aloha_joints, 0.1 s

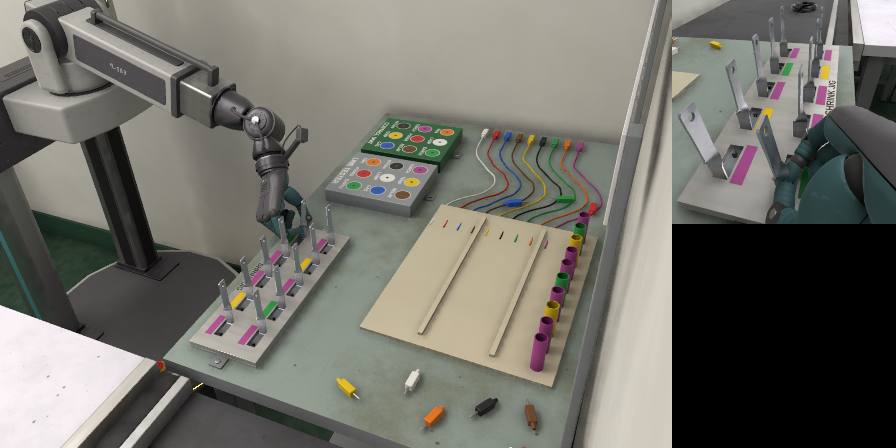R joints 4 75 62 -44 -48 126, 700 -139 815, 62 5 -78, -5 -99 -11, 0, tips 18 41 103, 20 53 102, 7 33 70, -8 29 64, -17 31 56. Torso joints 618. Base. Camera 1239 -952 1517, -41 71 -57, 89 45 -7
[0.072, 1.303, 0.062, -0.771, -0.842, 2.204, 0.00, 0.018, 0.041, 0.103, 0.020, 0.053, 0.102, 0.007, 0.033, 0.070, -0.008, 0.029, 0.064, -0.017, 0.031, 0.056, 0.618, 0.000, 0.000, 0.000]

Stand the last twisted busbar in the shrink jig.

[0.078, 1.305, 0.061, -0.745, -0.847, 2.178, 0.00, 0.020, 0.051, 0.097, 0.022, 0.044, 0.096, 0.007, 0.033, 0.070, -0.008, 0.029, 0.063, -0.016, 0.031, 0.057, 0.618, 0.000, 0.000, 0.000]
